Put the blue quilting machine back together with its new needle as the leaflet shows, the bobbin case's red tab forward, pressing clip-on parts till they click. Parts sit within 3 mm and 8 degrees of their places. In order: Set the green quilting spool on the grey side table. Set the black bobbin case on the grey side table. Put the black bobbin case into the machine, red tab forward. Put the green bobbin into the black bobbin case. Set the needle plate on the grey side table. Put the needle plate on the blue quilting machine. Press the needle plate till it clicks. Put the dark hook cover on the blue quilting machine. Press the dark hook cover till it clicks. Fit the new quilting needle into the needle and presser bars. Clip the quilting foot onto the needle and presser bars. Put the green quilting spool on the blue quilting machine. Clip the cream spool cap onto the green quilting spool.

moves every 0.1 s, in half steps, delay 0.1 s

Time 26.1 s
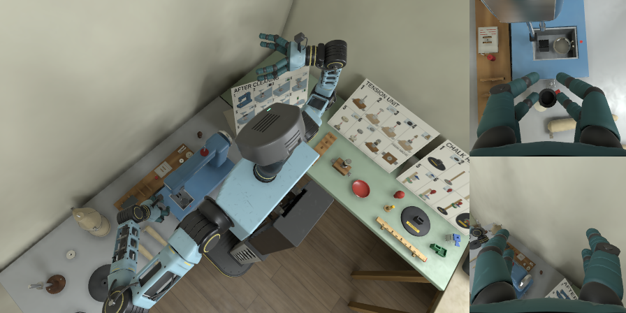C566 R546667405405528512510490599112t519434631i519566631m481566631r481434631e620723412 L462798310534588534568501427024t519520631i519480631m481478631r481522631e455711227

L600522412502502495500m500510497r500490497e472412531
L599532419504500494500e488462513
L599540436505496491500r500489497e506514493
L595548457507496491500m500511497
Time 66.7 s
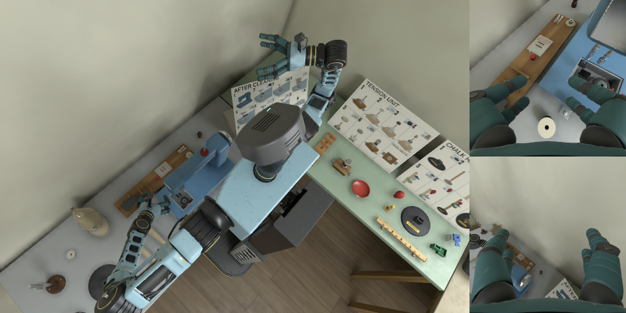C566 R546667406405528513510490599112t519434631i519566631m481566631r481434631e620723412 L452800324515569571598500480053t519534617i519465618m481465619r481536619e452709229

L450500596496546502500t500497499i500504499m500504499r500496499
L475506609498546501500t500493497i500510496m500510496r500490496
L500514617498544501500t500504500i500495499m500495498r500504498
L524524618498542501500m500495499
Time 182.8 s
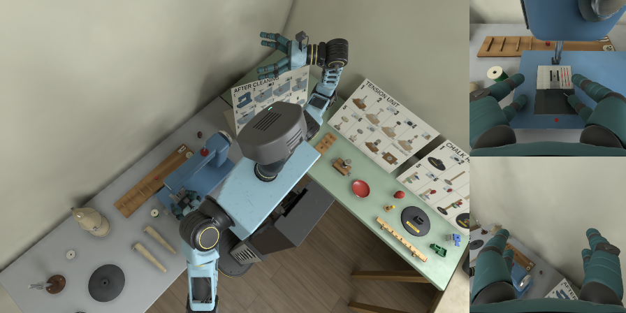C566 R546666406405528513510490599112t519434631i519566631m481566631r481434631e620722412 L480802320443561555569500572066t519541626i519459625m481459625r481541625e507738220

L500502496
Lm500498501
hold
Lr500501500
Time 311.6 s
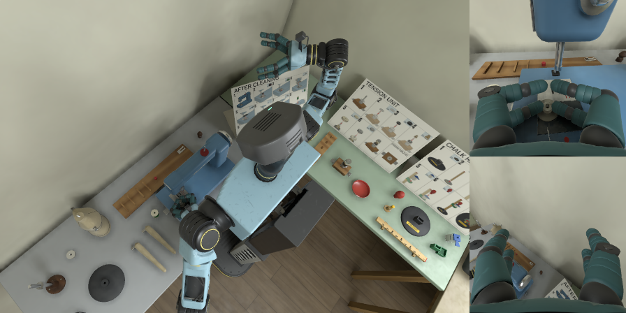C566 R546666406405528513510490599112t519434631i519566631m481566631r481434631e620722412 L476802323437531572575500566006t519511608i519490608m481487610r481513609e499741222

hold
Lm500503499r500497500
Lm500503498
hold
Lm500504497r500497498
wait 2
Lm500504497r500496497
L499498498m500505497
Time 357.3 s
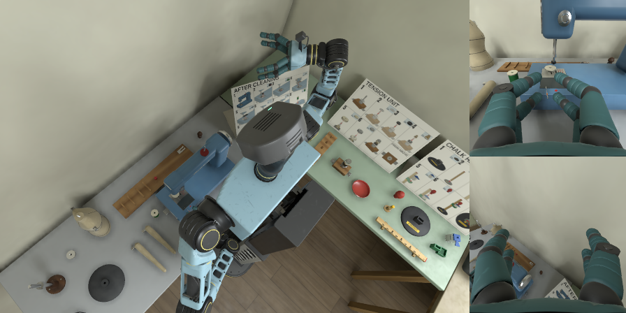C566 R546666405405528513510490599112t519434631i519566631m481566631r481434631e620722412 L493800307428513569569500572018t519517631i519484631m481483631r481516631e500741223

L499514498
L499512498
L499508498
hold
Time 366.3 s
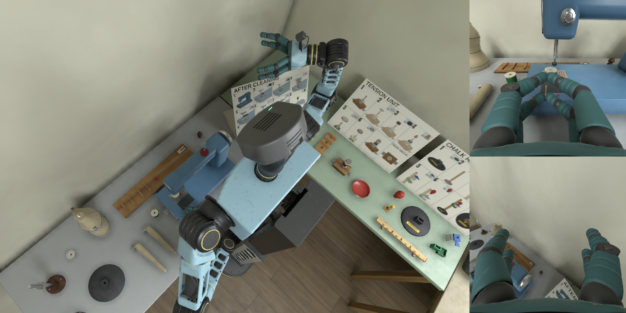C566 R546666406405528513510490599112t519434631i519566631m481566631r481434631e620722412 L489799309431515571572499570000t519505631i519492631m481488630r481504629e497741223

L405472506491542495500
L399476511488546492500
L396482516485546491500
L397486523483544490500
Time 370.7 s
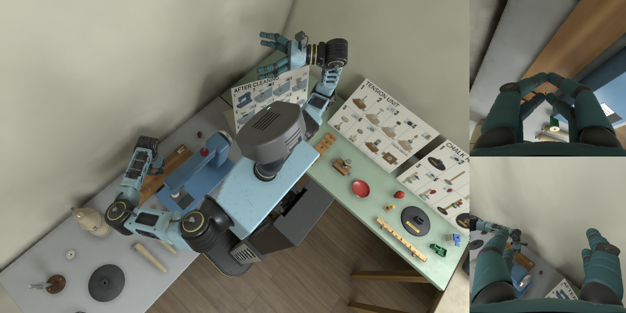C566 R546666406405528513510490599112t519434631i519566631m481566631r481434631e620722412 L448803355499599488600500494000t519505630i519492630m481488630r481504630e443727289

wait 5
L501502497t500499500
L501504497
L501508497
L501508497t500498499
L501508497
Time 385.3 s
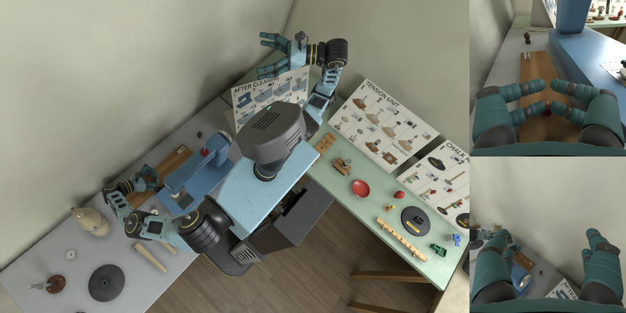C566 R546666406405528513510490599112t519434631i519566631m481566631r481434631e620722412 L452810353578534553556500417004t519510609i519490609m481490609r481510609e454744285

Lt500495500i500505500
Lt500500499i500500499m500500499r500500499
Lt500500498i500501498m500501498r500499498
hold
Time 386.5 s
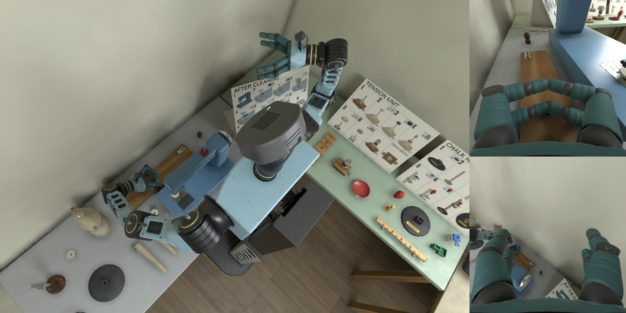C566 R546666406405528513510490599112t519434631i519566631m481566631r481434631e620722412 L451810353578534553556500417000t519506609i519493609m481495607r481506607e454744285

Lt500499499
Lr500501500
Lm500499500r500501500
hold
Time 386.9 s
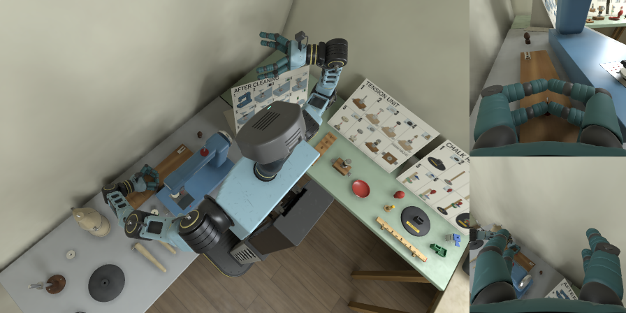C566 R546666406405528513510490599112t519434631i519566631m481566631r481434631e620722412 L452810353578534553556500417000t519506609i519493609m481493607r481507608e454744285

hold
hold
Lt500502500i500498500m500497501r500503501
Lt500507500i500494500m500494501r500506501
Lt500509500i500492500m500492501r500508501
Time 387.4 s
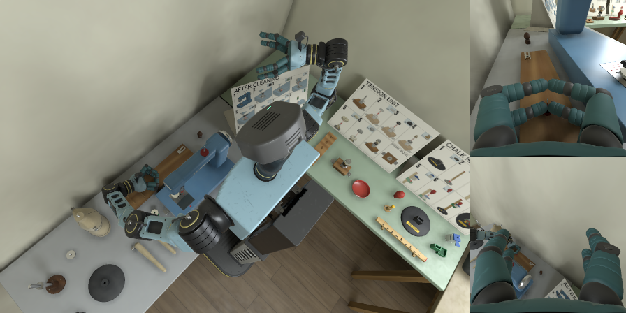C566 R546666406405528513510490599112t519434631i519566631m481566631r481434631e620722412 L452810353578534553556500417001t519508609i519491609m481490608r481510608e454744285

Lt500507500m500494501r500506501
hold
Lt500501500
hold
Lt500499500m500501500r500499500
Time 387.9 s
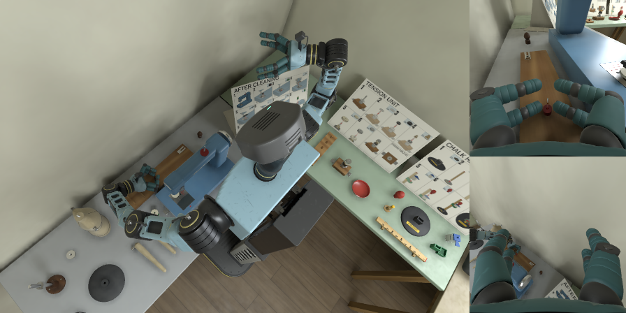C566 R546666406405528513510490599112t519434631i519566631m481566631r481434631e620722412 L452810353578534553556500417013t519514609i519486609m481486609r481514609e454744285

hold
hold
Li500501500
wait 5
L502498499
hold
L504498500
hold
L504498500
hold
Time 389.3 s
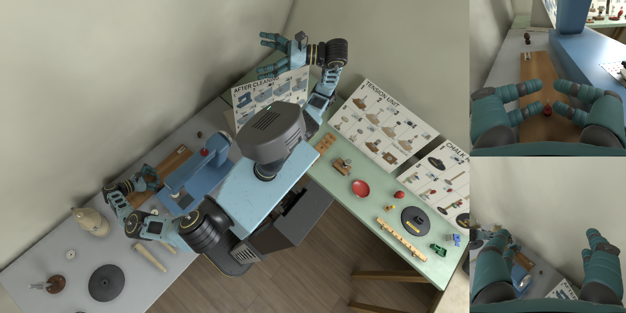C566 R546666406405528513510490599112t519434631i519566631m481566631r481434631e620722412 L452810354578534553556500417012t519514609i519486609m481486609r481514609e454744284

hold
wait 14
L504498498
hold
hold
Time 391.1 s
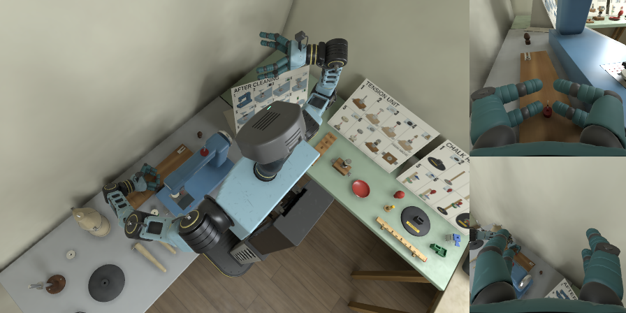C566 R546666406405528513510490599112t519434631i519566631m481566631r481434631e620722412 L452810354578534553556500417012t519514609i519486609m481486609r481514609e454744284

hold
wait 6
L499500498
hold
hold
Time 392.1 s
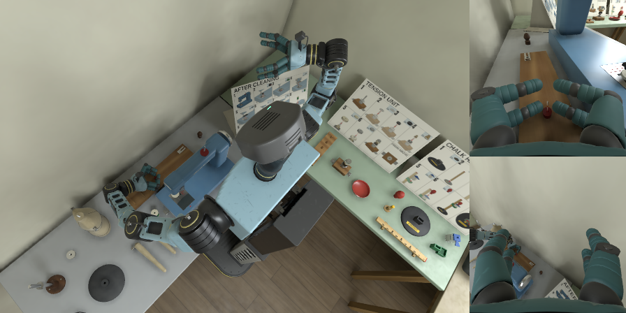C566 R546666406405528513510490599112t519434631i519566631m481566631r481434631e620722412 L452810354578534553556500417012t519514609i519486609m481486609r481514609e454744284

hold
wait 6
Lt500495500i500505500m500505500r500495500
hold
Lt500495500r500495500
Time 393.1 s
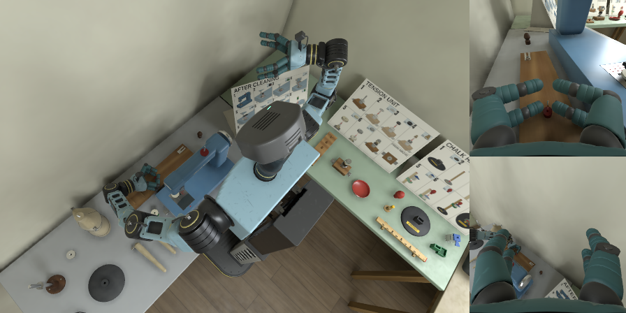C566 R546666406405528513510490599112t519434631i519566631m481566631r481434631e620722412 L452810354578534553556500417006t519511609i519489609m481489609r481511609e454744284

Lt500495500i500505500m500505500r500495500
Lt500495500i500505500m500505500r500495500
Lt500496500m500505500r500495500
Lt500500499i500500499m500501499r500499499
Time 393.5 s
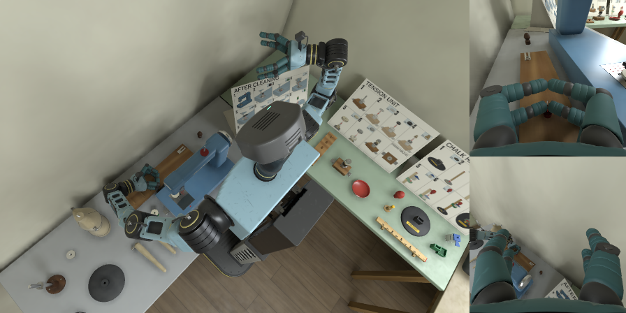C566 R546666406405528513510490599112t519434631i519566631m481566631r481434631e620722412 L452810354578534553556500417000t519506609i519493609m481493609r481507610e454744284

Lt500500499i500501498m500501498r500499498
hold
Lt500499499m500502498r500498498
Li500502499
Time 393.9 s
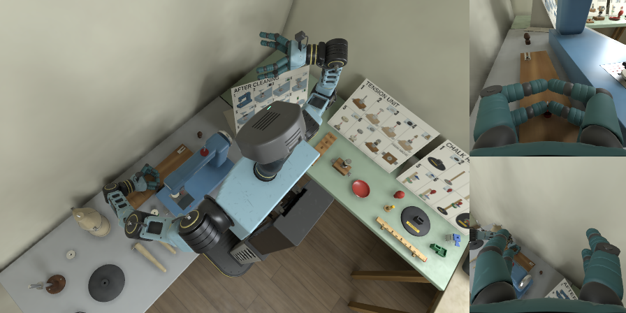C566 R546666406405528513510490599112t519434631i519566631m481566631r481434631e620722412 L452810354578534553556500417000t519507609i519493608m481493608r481507609e454744284

Li500501499m500501499
hold
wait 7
Lt500515512i500507502
Li500495506
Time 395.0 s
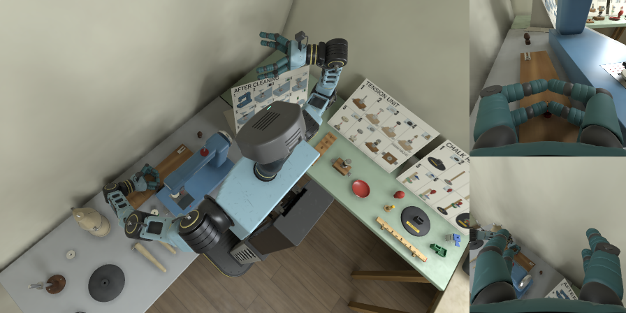C566 R546666406405528513510490599112t519434631i519566631m481566631r481434631e620722412 L452810354578534553556500417000t519506608i519493608m481492608r481507609e454744284

Lt500515511i500492506
Lt500513508i500488507
Lt500512507i500491506
Lt500512507i500494505
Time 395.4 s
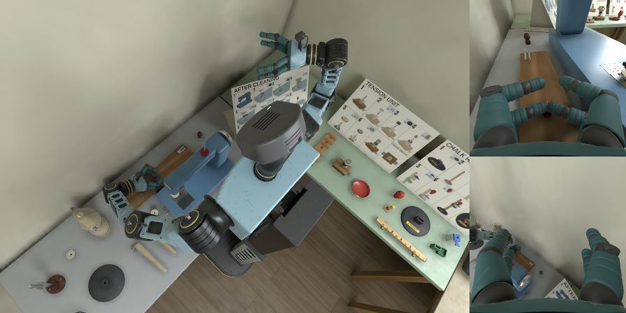C566 R546666406405528513510490599112t519434631i519566631m481566631r481434631e620722412 L452810354578534553556500417020t519523622i519488614m481492608r481507609e454744284

Lt500512506i500495505
Lt500511504i500495504
hold
hold
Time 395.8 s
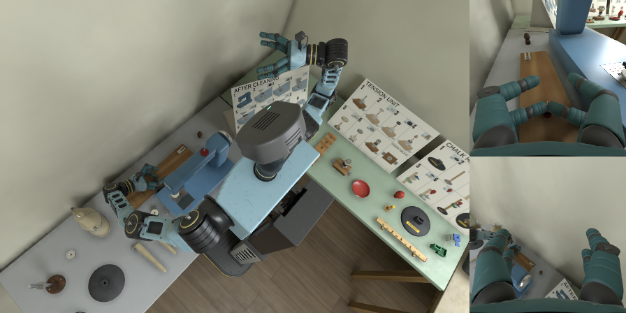C566 R546666406405528513510490599112t519434631i519566631m481566631r481434631e620722412 L452810354578534553556500417042t519539630i519481620m481492608r481507609e454744284

hold
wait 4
L502494499
L502490499
L502486499
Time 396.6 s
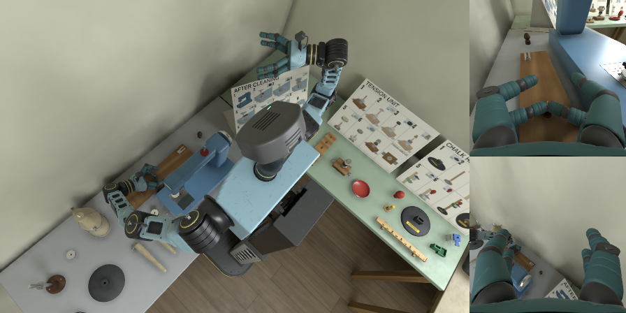C566 R546666406405528513510490599112t519434631i519566631m481566631r481434631e620722412 L452810354578534553556500417047t519542631i519479621m481492608r481507609e454744284

L501484497
L501484497
L501482497
L501474497e485488474
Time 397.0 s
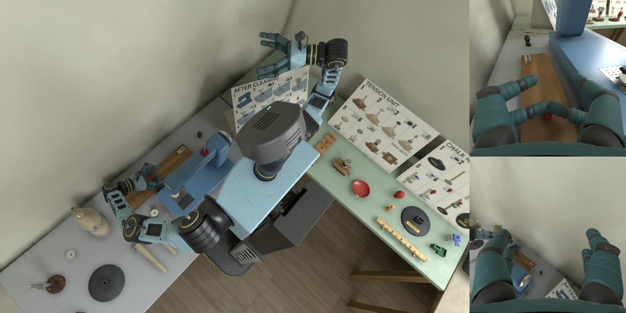C566 R546666406405528513510490599112t519434631i519566631m481566631r481434631e620722412 L453808354578534553556500417047t519542631i519479621m481492608r481507609e453743281

L501464497
L501456497
L498454496
L499464498
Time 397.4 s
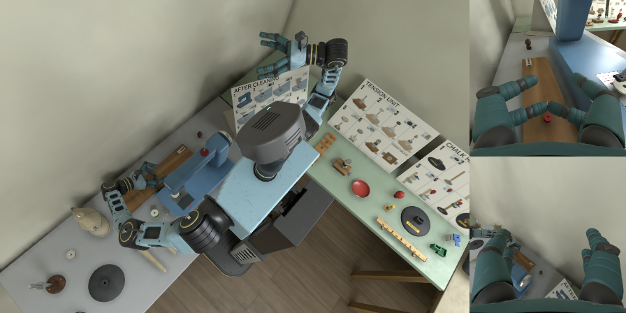C566 R546666406405528512510490599112t519434631i519566631m481566631r481434631e620722412 L452803354577534553556500417047t519542631i519479621m481492608r481507609e451741276

hold
hold
hold
hold
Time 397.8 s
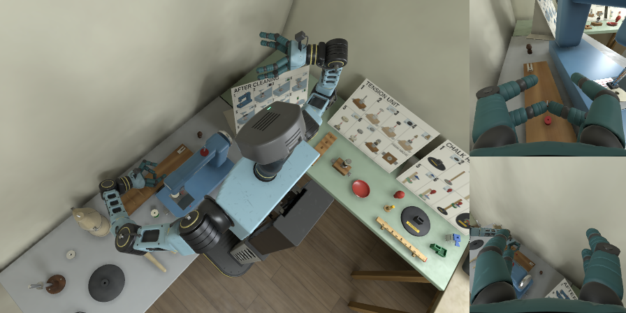C566 R546666406405528513510490599112t519434631i519566631m481566631r481434631e620722412 L452799354578534553556500417047t519542631i519479621m481492608r481507609e450740273

hold
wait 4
L499496492497496503500
L495494487493492509500
L489488479489486515500
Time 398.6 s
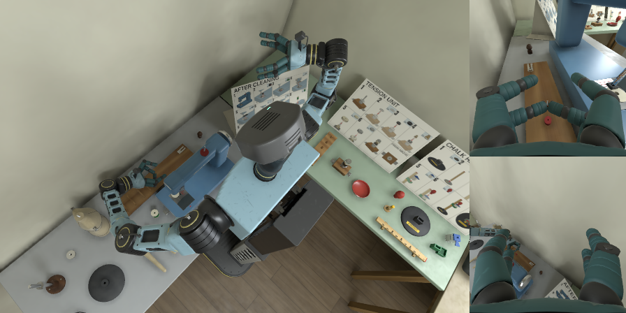C566 R546666406405528513510490599112t519434631i519566631m481566631r481434631e620722412 L452798354576536554558500418047t519542631i519479621m481492608r481507609e449739271

L487486473486482519500
L487484469484478519500
L488486464484476519500
L490490461483474518500
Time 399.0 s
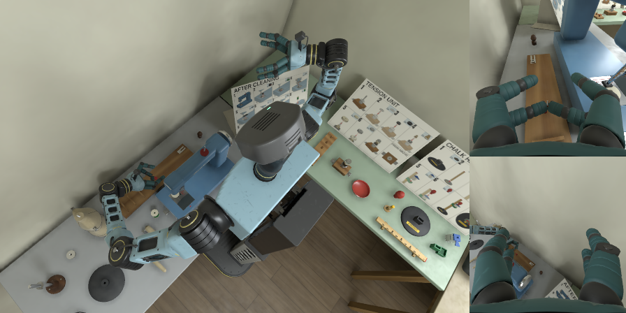C566 R546666406405528512510490599112t519434631i519566631m481566631r481434631e620722412 L450797350567547557565500424048t519542631i519479621m481492608r481507609e448736262

L492494458483474518500
L496496452483472516500
L497496450484470515500
L502498445486470512500
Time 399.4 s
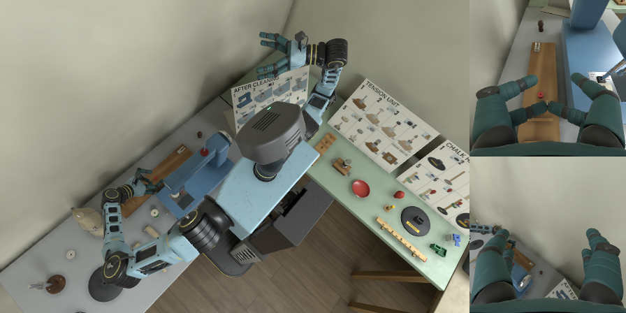C566 R546666406405528512510490599112t519434631i519566631m481566631r481434631e620722412 L448796342551560562577500436048t519542631i519479621m481492608r481507609e447726247

L504498442487468510500
L509500438488468507500
L513500436490466506500
L517500437491466504500
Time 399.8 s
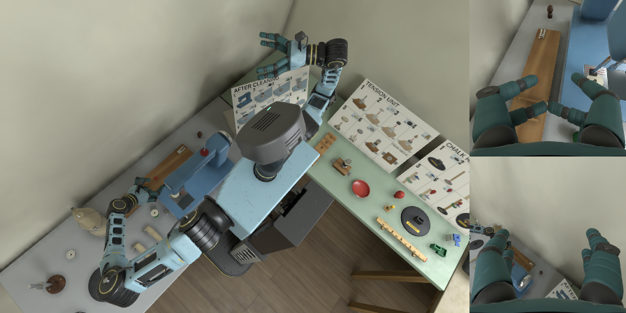C566 R546666406405528512510490599112t519434631i519566631m481566631r481434631e620722412 L448796335538566565586500449048t519542631i519479621m481492608r481507609e448720239

L522500437493464503500
L528500441494464502500
L533500443496464502500
L542500449500464500500
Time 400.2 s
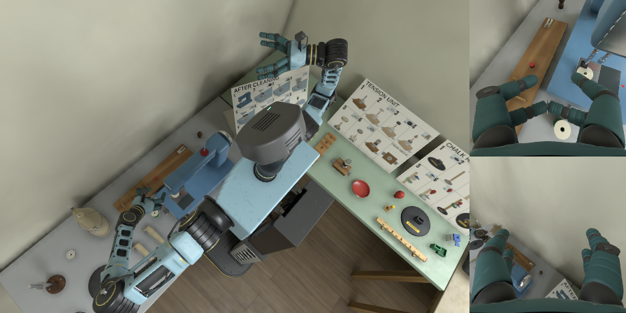C566 R546666406405528512510490599112t519434631i519566631m481566631r481434631e620722412 L452797324522570568595500470048t519542631i519479621m481492608r481507608e451708230

L546500453500464500500
L544504460498466501500
L543500472502470499500
L541498479504474498500
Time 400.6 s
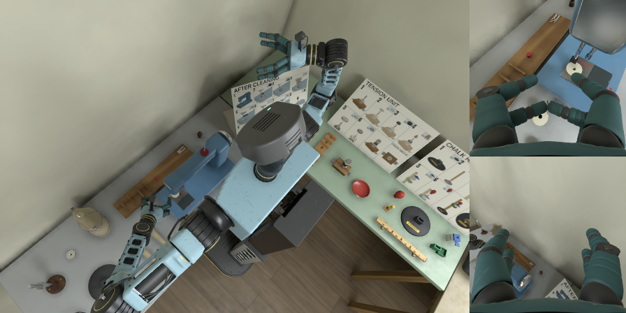C566 R546666406405528513510490599112t519434631i519566631m481566631r481434631e620722412 L457797318509570571599501486048t519542631i519479621m481492608r481507608e452702227

L545494484508472499500
L550496486511470500500
L554496489513468499500
L552498494515466500500
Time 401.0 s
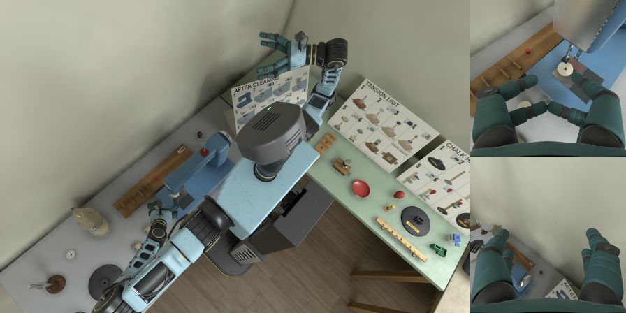C566 R546666406405528513510490599112t519434631i519566631m481566631r481434631e620722412 L465796315497567575600500504048t519542631i519479621m481492608r481507608e453702226

L548498502518468501500
L546500507519468503500e505554507
L542500513522470506500
L537502522525474507500
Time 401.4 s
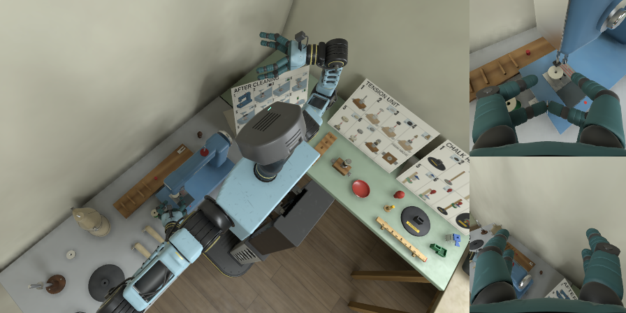C566 R546666406405528513510490599112t519434631i519566631m481566631r481434631e620722412 L472796316482559579598500522048t519542631i519479622m481492608r481507608e454709227

L531504528527478508500
L525506535529482508500
L517506541530484509500
L509506544527488508500
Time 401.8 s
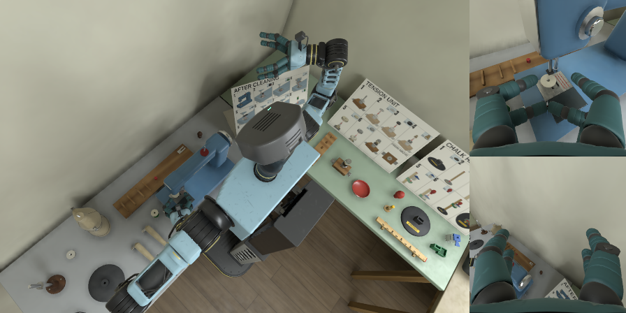C566 R546666406405528513510490599112t519434631i519566631m481566631r481434631e620722412 L476797320472547584595500532048t519542631i519479621m481492608r481507608e456719229

L504504542523492508500
L499504535518496508500
L499502524513498505500
hold
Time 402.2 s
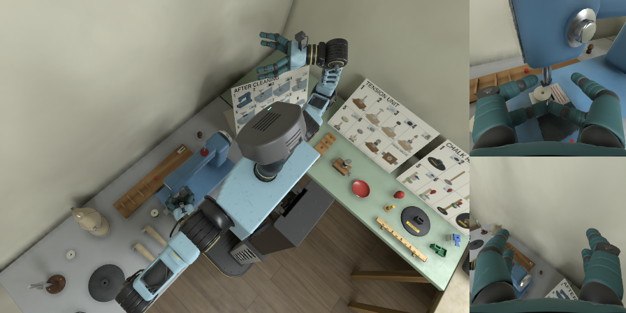C566 R546666406405528513510490599112t519434631i519566631m481566631r481434631e620722412 L476797328466534588593500536048t519542631i519479621m481492608r481507608e459730233

hold
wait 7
Li500498504
Li500492504
Li500492504
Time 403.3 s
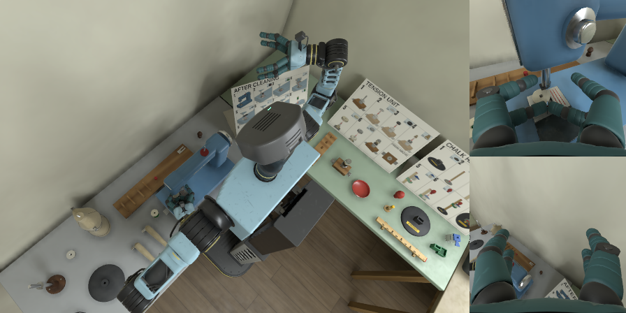C566 R546666406405528513510490599112t519434631i519566631m481566631r481434631e620722412 L476797328465532588593500537049t519542631i519478623m481492608r481507608e459730234

Li500490503
Li500492503
Li500493503
Li500494502
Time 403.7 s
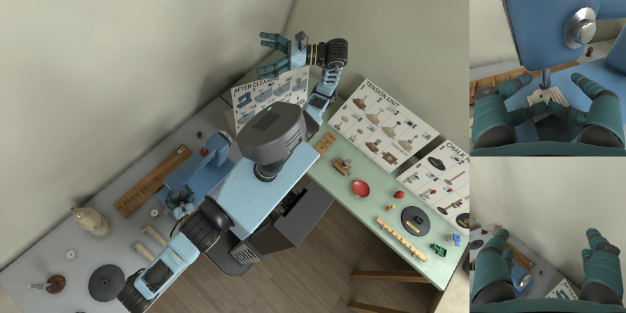C566 R546666406405528513510490599112t519434631i519566631m481566631r481434631e620722412 L476797328465532588593500537059t519542631i519467627m481492608r481507608e459730233

hold
hold
L499500503501500497500
L497502508503500492500
L496502510504500490500
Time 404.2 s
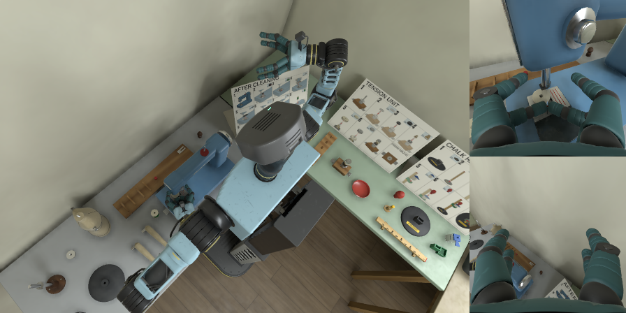C566 R546666406405528513510490599112t519434631i519566631m481566631r481434631e620722412 L476797328466532588593500537063t519542631i519463629m481492608r481507608e459731234

L496502512504500490500
L496502512504500490500
L496502512504500490500
L496502512504500488500
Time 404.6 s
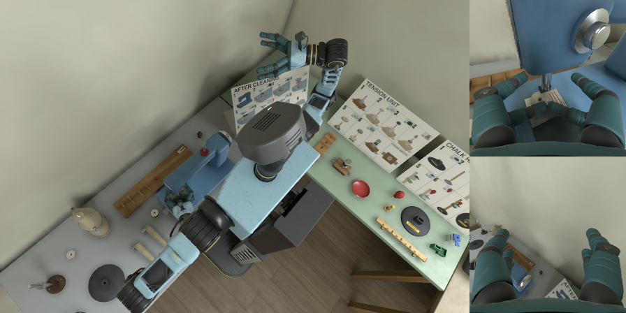C566 R546666406405528513510490599112t519434631i519566631m481566631r481434631e620722412 L475798330467532589593494537063t519542631i519463629m481492608r481507608e459731234

L496502510504500490500
L497500508503500492500
hold
hold
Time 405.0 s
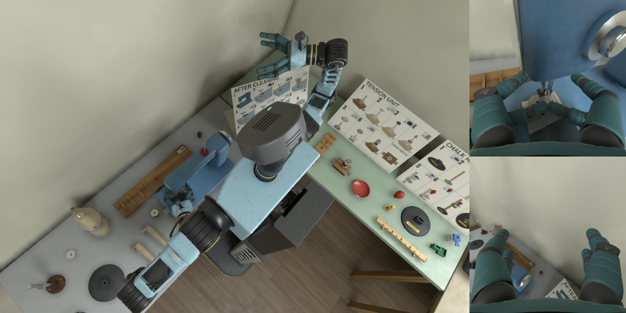C566 R546666406405528513510490599112t519434631i519566631m481566631r481434631e620722412 L475798332469532590592487536063t519542631i519463629m481492608r481507608e458731235

hold
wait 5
L499500503
L498498505
L496498510
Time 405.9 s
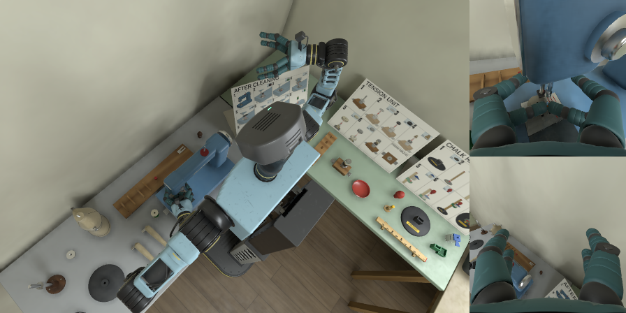C566 R546666406405528513510490599112t519434631i519566631m481566631r481434631e620722412 L474798333469532590592487536063t519542631i519463629m481492608r481507608e458731235

L496498510500502500500
hold
hold
hold
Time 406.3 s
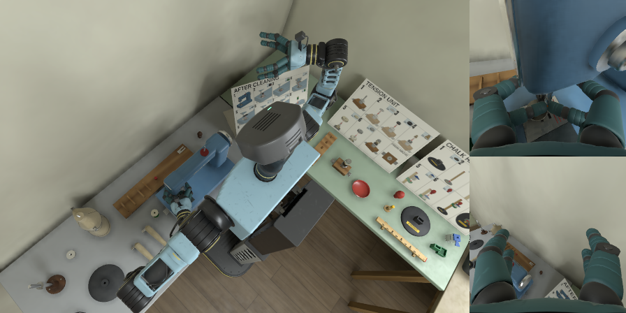C566 R546666406405528513510490599112t519434631i519566631m481566631r481434631e620722412 L474798334470532590593487536063t519542631i519463629m481492608r481507608e458732236

hold
hold
hold
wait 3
L502498499
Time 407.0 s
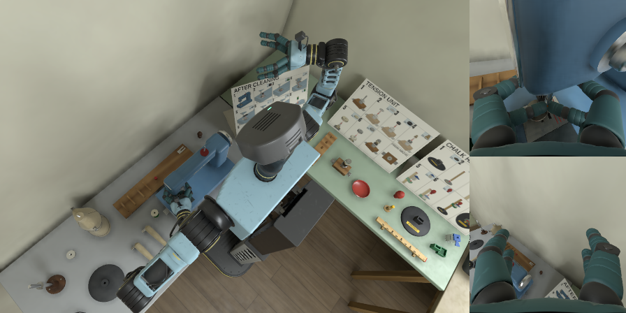C566 R546666406405528513510490599112t519434631i519566631m481566631r481434631e620722412 L474798335470532590593487536063t519542631i519463629m481492608r481507608e458732236

L502496499
hold
hold
hold
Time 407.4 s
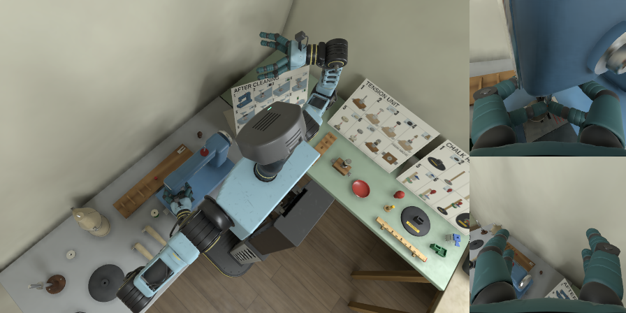C566 R546666406405528513510490599112t519434631i519566631m481566631r481434631e620722412 L474797335470532590593487536063t519542631i519463629m481492608r481507608e458731236

L501498497
L501496497
hold
hold
L500498500
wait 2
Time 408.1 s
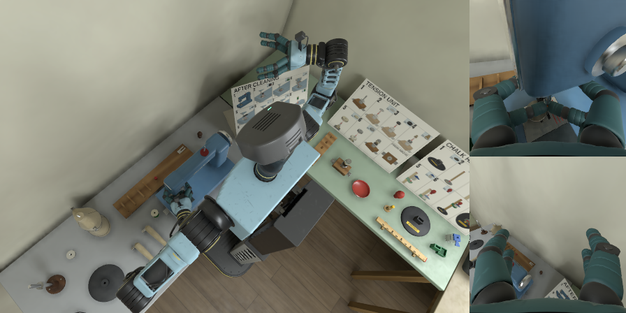C566 R546666406405528513510490599112t519434631i519566631m481566631r481434631e620722412 L474797334470532590593487536063t519542631i519463629m481492608r481507608e458731235

hold
hold
hold
hold
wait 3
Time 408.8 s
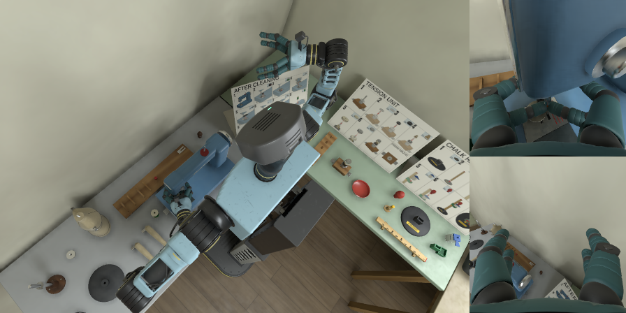C566 R546666406405528513510490599112t519434631i519566631m481566631r481434631e620722412 L474797335470532590593487536063t519542631i519463629m481492608r481507608e458731235

L501498497501500502500
L501496497502500504500
L501496497502498506500
L499496498502498506500
L499498498503498507500
